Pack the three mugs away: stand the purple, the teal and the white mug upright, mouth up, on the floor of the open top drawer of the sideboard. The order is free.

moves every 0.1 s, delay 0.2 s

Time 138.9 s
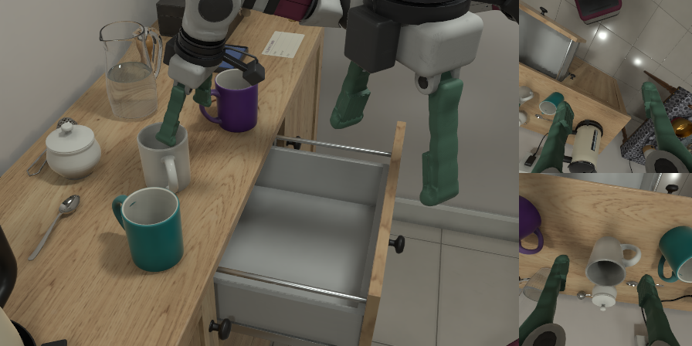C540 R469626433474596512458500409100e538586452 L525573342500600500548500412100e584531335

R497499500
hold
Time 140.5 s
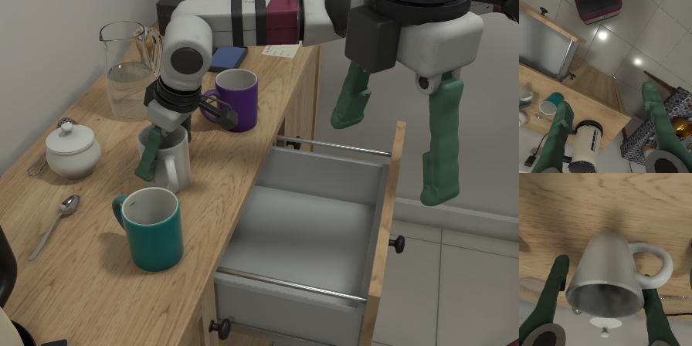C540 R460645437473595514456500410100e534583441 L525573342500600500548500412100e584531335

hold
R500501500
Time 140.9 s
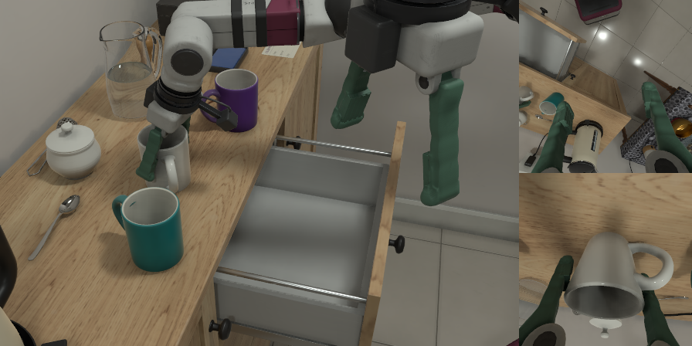C540 R460645436472595514456500410090e534583441 L525573342500600500548500412100e584531335

R500500500
R500494500
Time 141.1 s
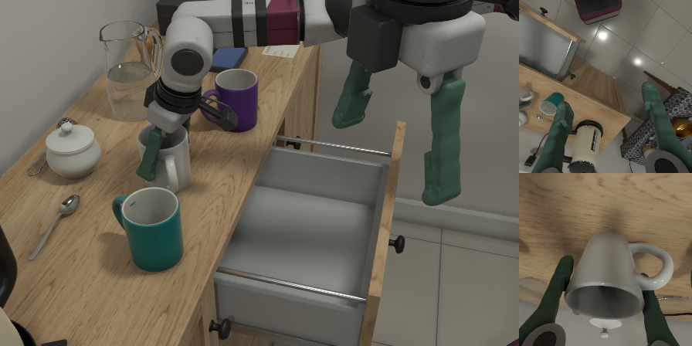C540 R460645436472595514456500410089e534582440 L525573342500600500548500412100e584531335

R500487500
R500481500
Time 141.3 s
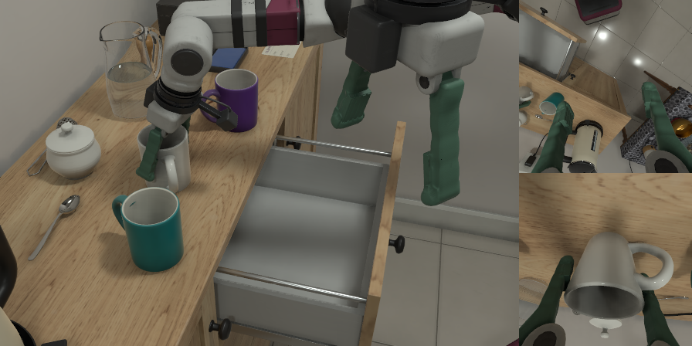C540 R460645436472595514456500410089e534582440 L525573342500600500548500412100e584531335

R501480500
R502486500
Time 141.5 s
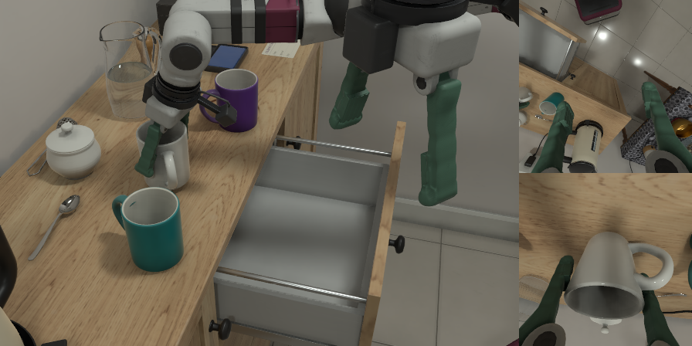C540 R460642436472595514456500410090e534583441 L525574342500600500548500412100e584531335

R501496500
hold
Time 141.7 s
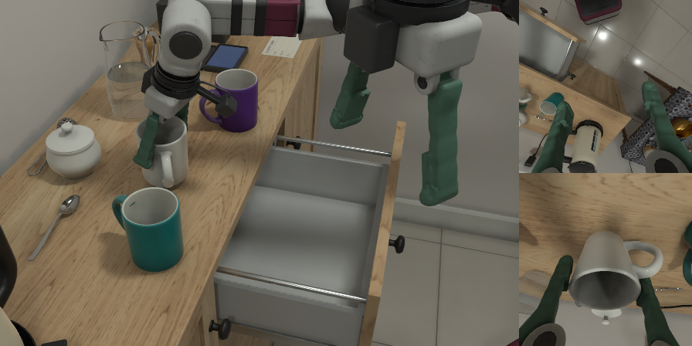C540 R460638436472595514456500410091e534582443 L525573342500600500548500412100e584531335

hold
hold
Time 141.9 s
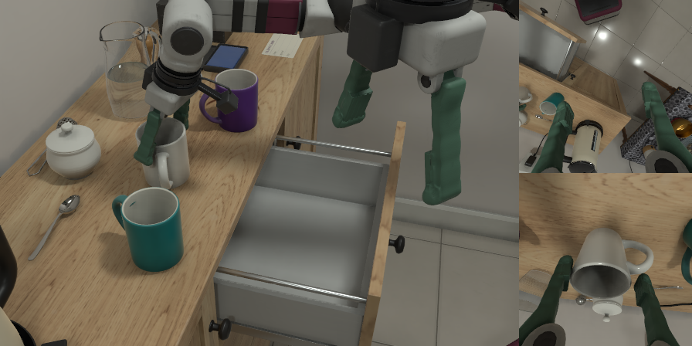C540 R460638437472595514456500410091e534582443 L525573342500600500548500412100e584531335

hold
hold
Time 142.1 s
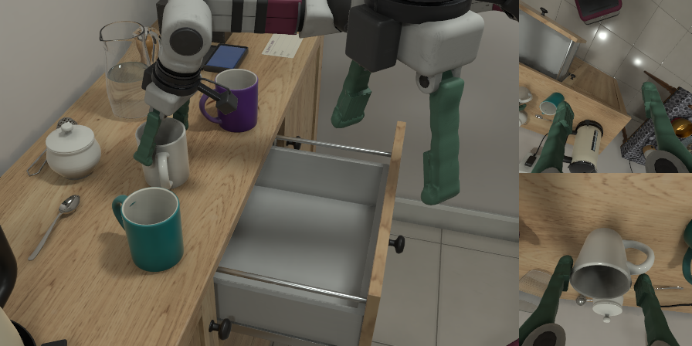C540 R460638437472595514456500410091e534582443 L525573342500600500548500412100e584531335

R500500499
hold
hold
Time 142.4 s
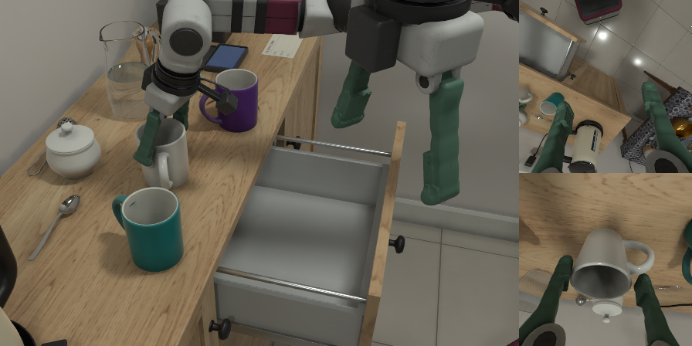C540 R460638437472595514456500410091e534582443 L525573342500600500548500412100e584531335

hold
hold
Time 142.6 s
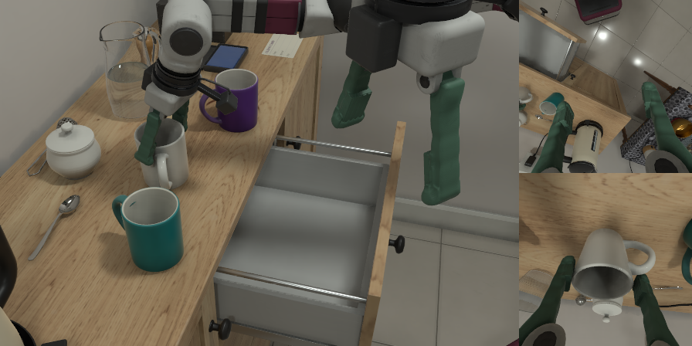C540 R460638437472595514456500410081e534582443 L525573342500600500548500412100e584531335

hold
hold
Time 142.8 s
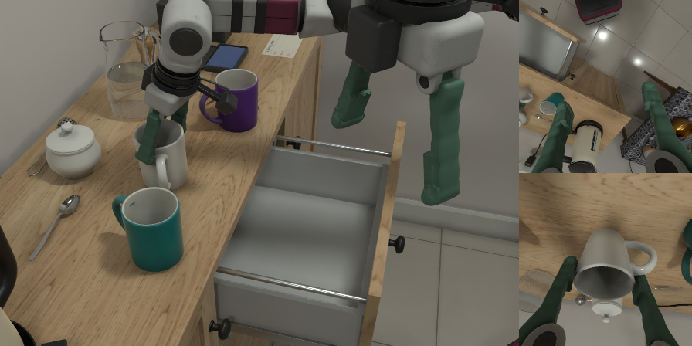C540 R460638437472595514456500410080e534582443 L525573342500600500548500412100e584531335

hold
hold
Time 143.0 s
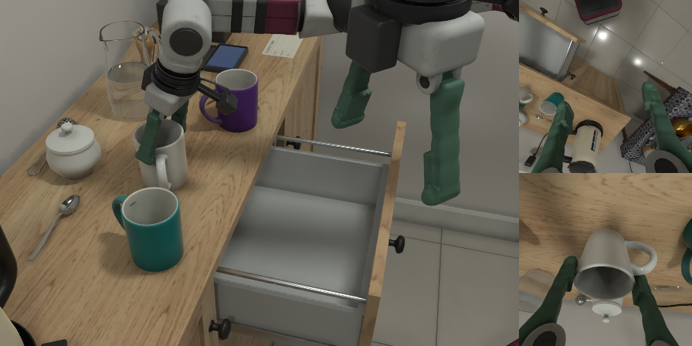C540 R460638437472595514456500410079e534582443 L525573342500600500548500412100e584531335

hold
hold
hold
R500500500500500500521
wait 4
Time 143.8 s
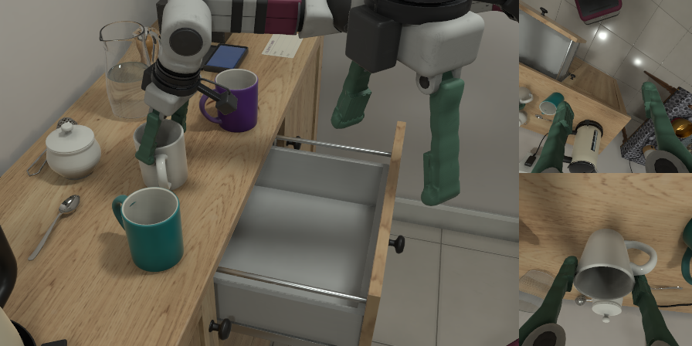C540 R460638437472595514456500410079e534582443 L525573342500600500548500412100e584531335

hold
hold
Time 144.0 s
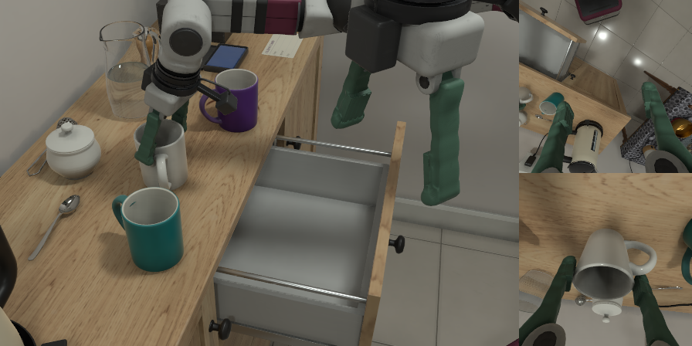C540 R460638437472595514456500410087e534582443 L525573342500600500548500412100e584531335

hold
hold
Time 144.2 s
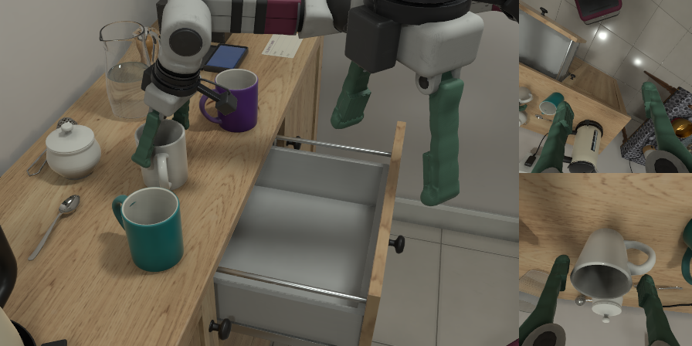C540 R460638437472595514456500410099e534582443 L525573342500600500548500412100e584531335

R500502500500502500500
R499505501500505500500
R498510502500506500500
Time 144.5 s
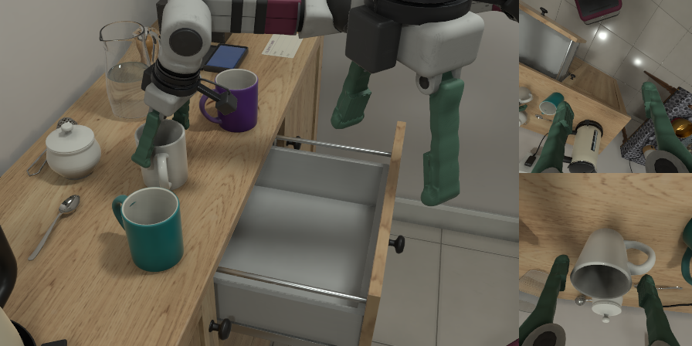C540 R460638437472595514456500410100e534582443 L525573342500600500548500412100e584531335

R497513502500505500500
R497513502
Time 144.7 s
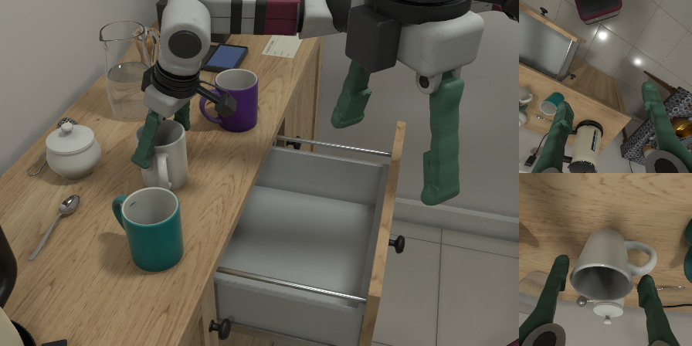C540 R460638437473595514454500411100e533581442 L525573342500600500548500412100e584531335

R499509501500500500470e494481486
R500505500
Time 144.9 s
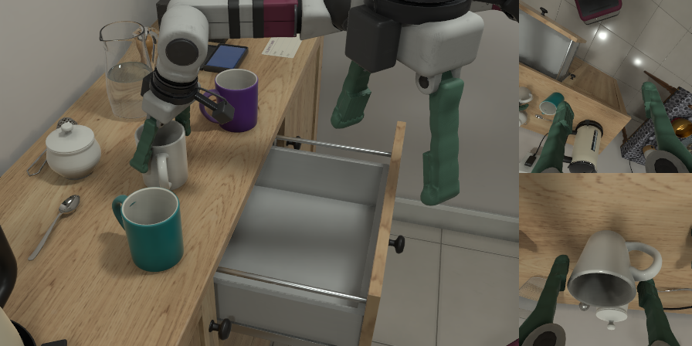C540 R459642437474595516449500414100e532579439 L525573342500600500548500412100e584531335

Le501497501
hold
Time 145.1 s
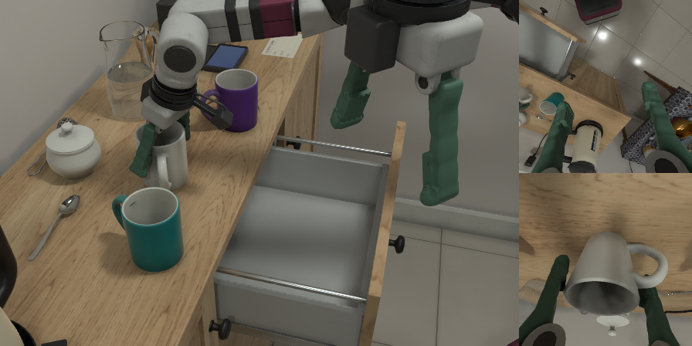C540 R459644438474595516449500414100e531574436 L525573342500600500548500412100e584531335

R500500500
hold
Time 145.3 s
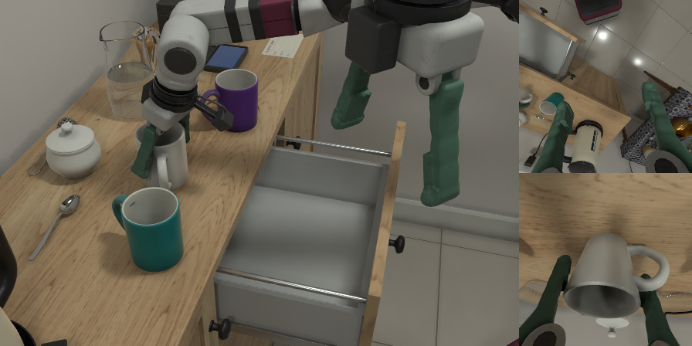C540 R459645438474595516449500414092e531574436 L525573342500600500548500412100e584531335

hold
hold
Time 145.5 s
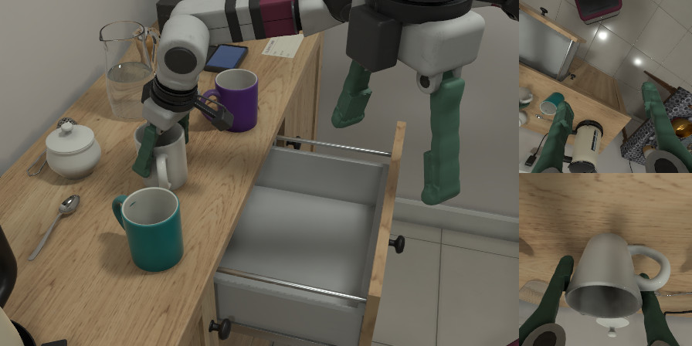C540 R459645438473595515449500414089e531574436 L525573342500600500548500412100e584531335

Re501504502
R500495500e503511508
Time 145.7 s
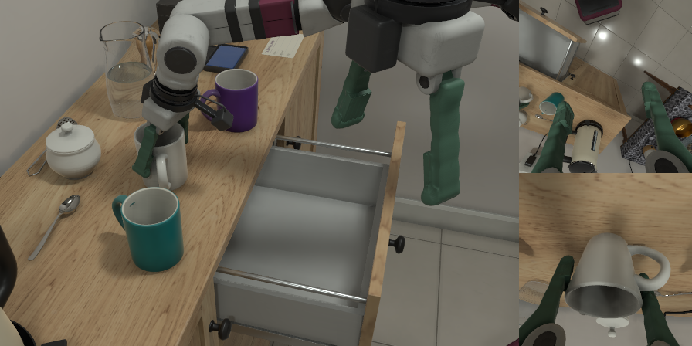C540 R459645438473595515449500414088e531574436 L525573342500600500548500412100e584531335

R500488500 Le500498501
R500482500
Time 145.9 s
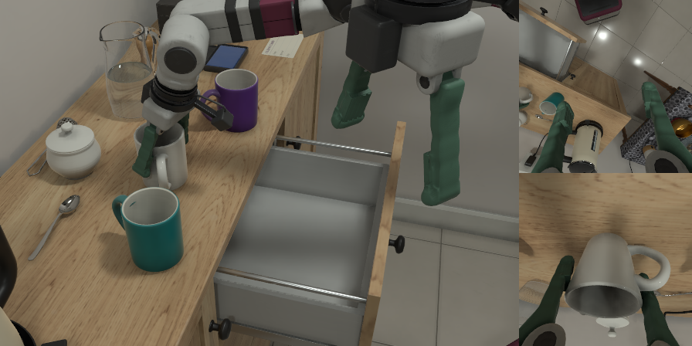C540 R459645438473595515449500414088e531575436 L525573342500600500548500412100e584531335

R501480500
R502485500
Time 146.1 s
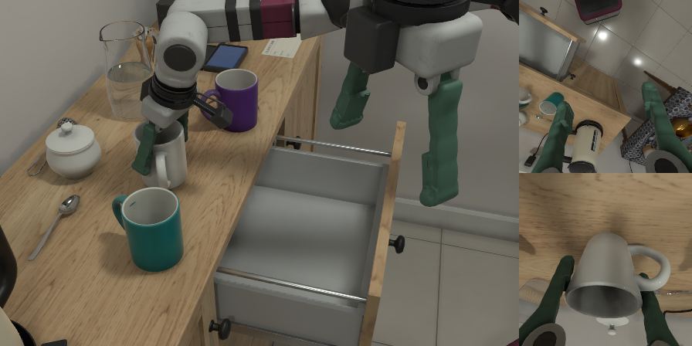C540 R459643438474595516449500414088e532577438 L525574342500600500548500412100e584531335

hold
hold
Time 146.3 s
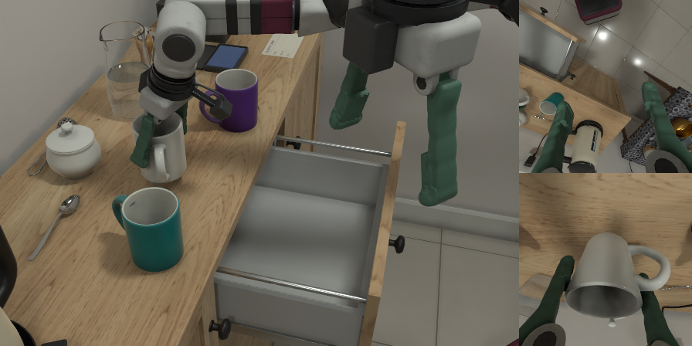C540 R459640438474595516449500414088e532578440 L525574342500600500548500412100e584531335

hold
R509499505500502500500
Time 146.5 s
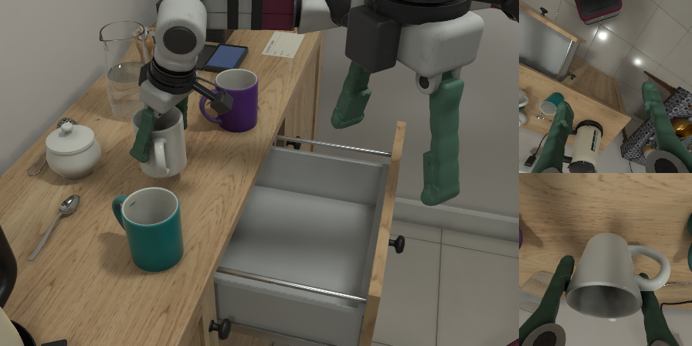C540 R459637438474595516449500414088e533579441 L525573342500600500548500412100e584531335

R520498510500505501500
R533497517500508501500 L502499500
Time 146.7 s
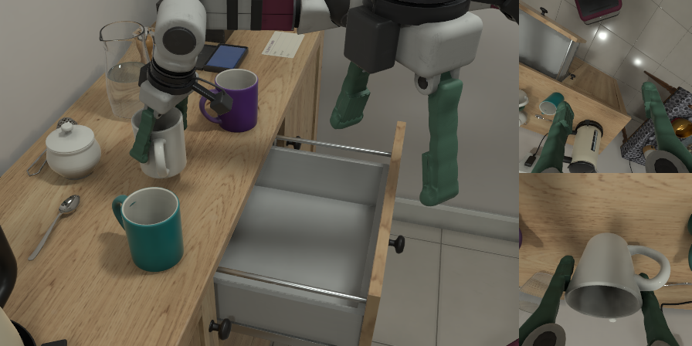C540 R459637438474595516449500414088e533579441 L525573342500600500548500412100e584531335

R542497522500511500500
R548498524500513499500
